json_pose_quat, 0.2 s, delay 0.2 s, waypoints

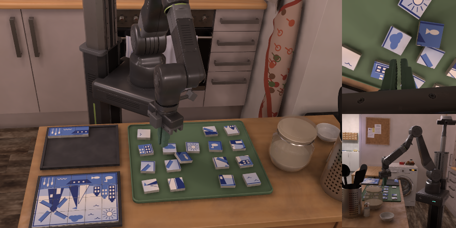R 312 -389 57, -2 -2 -100, 89 -46 -1, 6. Base. Camera 659 -1194 825, -30 74 -60, 91 41 6
{"arm": {"position": [0.312, -0.389, 0.057], "rotation": [0.004, 0.855, 0.518, -0.014], "gripper": 0.006}, "base": [0.000, 0.000, 0.000]}

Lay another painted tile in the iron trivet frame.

{"arm": {"position": [0.373, -0.373, 0.055], "rotation": [0.038, 0.888, 0.448, -0.100], "gripper": 0.057}}
